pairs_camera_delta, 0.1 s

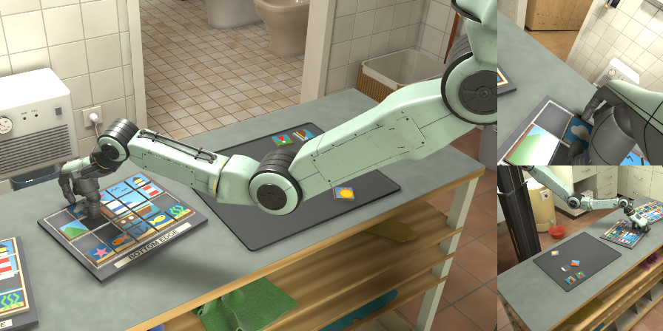R -388 101 1365, -12 86 49, -71 -41 56, 25, tips 22 26 129, 22 86 131, 8 54 76, -14 52 67. Base. Camera 891, 4 -82 -57

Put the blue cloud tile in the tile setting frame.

position x=+0 y=+0 z=+0 rotation rx=+0.1 ry=+0.0 rz=+0.0 grip=-15 thumb thumb_x=+0 thumb_y=+7 thumb_z=-2 index index_x=+1 index_y=-7 index_z=-2 middle middle_x=+0 middle_y=-1 middle_z=+1 ring ring_x=+0 ring_y=+0 ring_z=+0 | base forward=+0 left=+0 turn_left=+0.0
